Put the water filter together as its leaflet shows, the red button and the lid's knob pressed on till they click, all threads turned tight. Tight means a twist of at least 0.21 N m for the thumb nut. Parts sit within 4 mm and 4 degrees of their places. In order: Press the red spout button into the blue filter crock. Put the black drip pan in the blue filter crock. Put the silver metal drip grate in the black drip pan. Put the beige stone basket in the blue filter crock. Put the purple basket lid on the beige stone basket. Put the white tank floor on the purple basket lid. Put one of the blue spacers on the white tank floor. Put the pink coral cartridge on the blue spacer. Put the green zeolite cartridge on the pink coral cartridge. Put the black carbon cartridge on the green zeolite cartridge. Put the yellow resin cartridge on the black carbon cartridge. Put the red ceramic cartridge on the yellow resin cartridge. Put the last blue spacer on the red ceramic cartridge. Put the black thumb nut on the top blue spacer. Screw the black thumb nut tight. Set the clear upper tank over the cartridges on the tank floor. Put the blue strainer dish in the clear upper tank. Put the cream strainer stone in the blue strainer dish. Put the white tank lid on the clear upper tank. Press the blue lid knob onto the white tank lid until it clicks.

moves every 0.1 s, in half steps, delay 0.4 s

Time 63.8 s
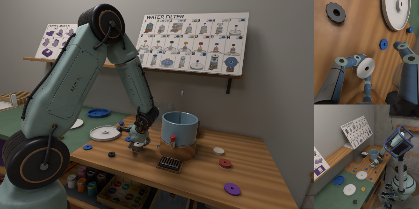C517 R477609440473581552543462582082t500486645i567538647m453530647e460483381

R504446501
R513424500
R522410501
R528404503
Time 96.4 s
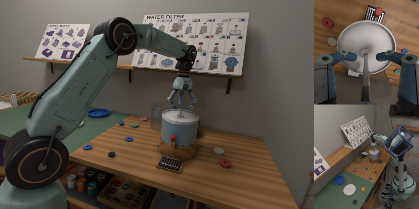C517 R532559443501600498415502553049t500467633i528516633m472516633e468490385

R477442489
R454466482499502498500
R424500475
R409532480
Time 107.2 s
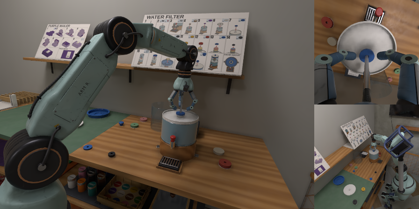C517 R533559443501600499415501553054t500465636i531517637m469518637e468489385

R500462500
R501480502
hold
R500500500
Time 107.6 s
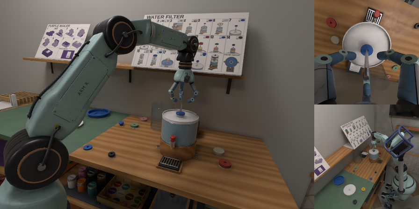C517 R533547443501600500415501553054t500465636i531517637m469518637e468489384

hold
hold
Rt500494505i505503504m495503504
Rt500481510i518510510m482510510
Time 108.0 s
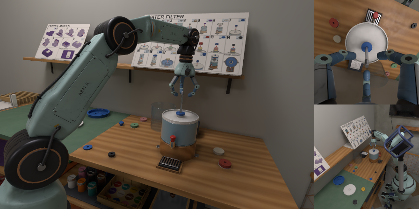C517 R533543443501600499415501553054t500465636i531517637m469518637e469490385

Rt500468511i530518511m470517511
Rt500464506i529517506m471517506
Rt500475501i524514500m476514500
Rt500485498m487507498
hold
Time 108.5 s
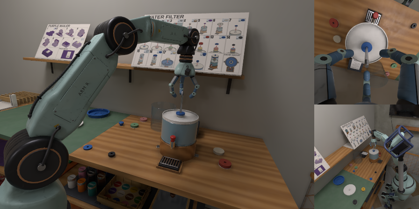C517 R533543443501600499415501553093t500446646i547527647m453527647e469490385

Rt500496499
hold
Rt500500499i501500499
Rt500510504i493496503m507496503
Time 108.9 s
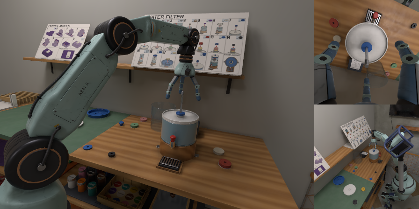C517 R533543443501600499415501553142t500420647i571541647m429541647e469490385

hold
Rt500510503i493496502
Rt500511503i496498501m504498501
Rt500513502i497498500
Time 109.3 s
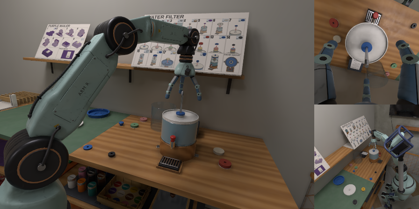C517 R533543443501600499415501553142t500420647i570540647m430540647e469490385

Rt500513502i496498501m502499500
Rt500513501m502499500
Rt500513500i496498500m502499500
Rt500513500m502499500
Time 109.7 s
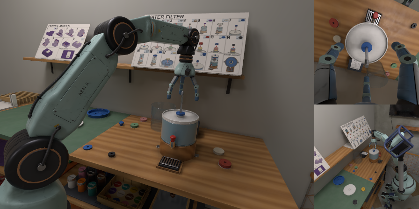C517 R533543443501600499415501553124t500435652i563536649m437536650e469490385

Rt500513499i498499500m502499500
Rt500513498i497498500m502499500
Rt500513498i497498500m503499500
R495496497501506502500t500513497i497498500m503499500
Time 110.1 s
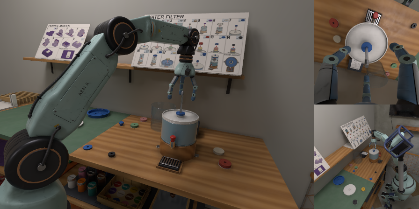C517 R533543443501600499415501553108t500452652i558534650m440535650e469490385

R481486494502514506500t500512497i497498500m502499500
R458490493503528509500t500512496i497498500m502498500
R431514496503542514500t500512496m502498500
R415536506506548517500t500512495i497499500m502498500
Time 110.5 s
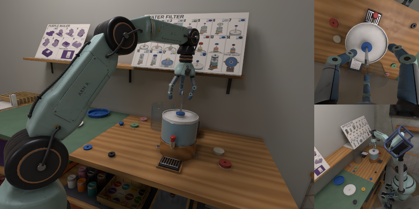C517 R532543443500600500416500555092t500469650i555532649m443533650e469489384

R412550521507544515500t500511495i497499500m503499500
R417554537510534509500t500511494
R423554554512522504500t500511494i498499500m502499500
R431550566513512500500t500510493m502499499
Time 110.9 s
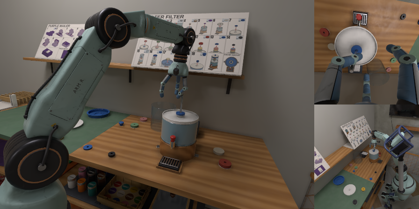C517 R518546442491599504435491576077t500484645i552530649m445531650e461483380

R437552574514506497500t500510493m502499500
R442552579513502495500t500509492i499499499m502499499
R449552581512498492500t500509492m502498499
R452552582511498490500t500508493i499499499
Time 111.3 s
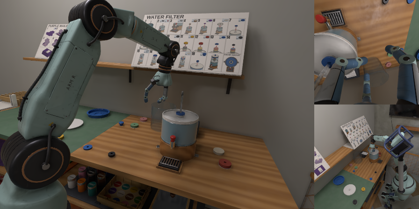C517 R501557454489598514451482585065t500498637i550529649m448530649e454481379

R454552583511498490500t500506495i498499500m503498500
R459556584509500490500t500506496i497498500m503498500
R463556584508502493500t500507491m503498500
R467556589510506492500t500507494
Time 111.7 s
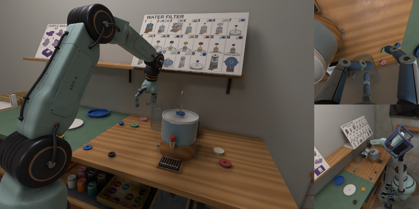C517 R489569472494597523450478584066t500509628i549528649m450528648e452483385

R472556592511512494500t500506493i499499499m502499499
R479554594510518499500t500506493i499499499
R489554597511524502500t500506493i499499499m502499499
R497554598513532506500t500505494i498499499m502499499
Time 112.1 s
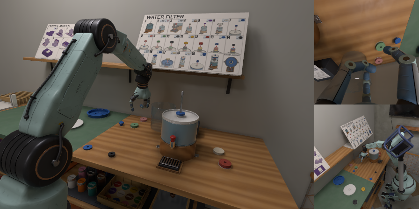C517 R481581491501596528451476584067t500518620i546526649m453526648e451491397

R506552597514538510500t500503496i498499499m502499499
R510554598513544514500i498499499m502499499
R515556594515546518500t500501498
R516556579514542516500t500501498
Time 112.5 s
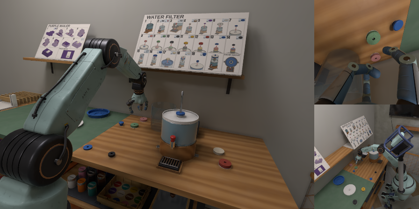C517 R478593512505594535468469589068t500525612i544525647m456525647e452506412

R515554556511530513500
R511540532507518508500t500500498
R506520513t500500498
R503504503t500500498
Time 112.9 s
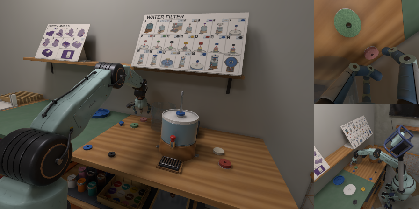C517 R480605531505591541503459591067t500527609i542524646m458524646e454528424

Rt500501497
Rt500501497
Rt500501497
hold
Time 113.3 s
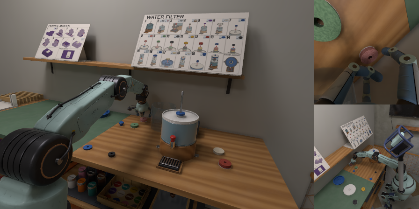C517 R481610536505590543512457589067t500527606i542524646m458524646e455536427

hold
hold
R498516501
R498530501
